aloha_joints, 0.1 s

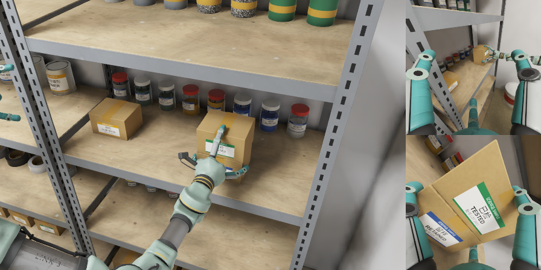R joints 13 53 -9 79 -17 3 129, 633 -550 109, 100 -1 0, -1 -87 50, 142, tips 0 -95 137, 66 38 148, -79 46 139. L joints 39 30 -27 144 -148 69 -65, 434 4 303, 51 -86 -7, -76 -49 42, 142, tips 0 82 147, 71 -41 147, -71 -41 147. Torso joints 470. Camera -149 -773 780, 75 27 -60, 34 -94 0
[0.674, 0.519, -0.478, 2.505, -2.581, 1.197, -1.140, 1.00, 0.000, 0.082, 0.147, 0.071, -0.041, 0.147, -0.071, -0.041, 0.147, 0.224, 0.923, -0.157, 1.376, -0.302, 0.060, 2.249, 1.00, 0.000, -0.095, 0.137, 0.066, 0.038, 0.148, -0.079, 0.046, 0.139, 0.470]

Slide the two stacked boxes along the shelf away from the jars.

[0.674, 0.519, -0.478, 2.505, -2.581, 1.198, -1.140, 1.00, 0.000, 0.082, 0.147, 0.071, -0.041, 0.147, -0.071, -0.041, 0.147, 0.220, 0.918, -0.155, 1.384, -0.303, 0.053, 2.247, 1.00, 0.000, -0.083, 0.143, 0.048, 0.028, 0.153, -0.062, 0.035, 0.147, 0.470]
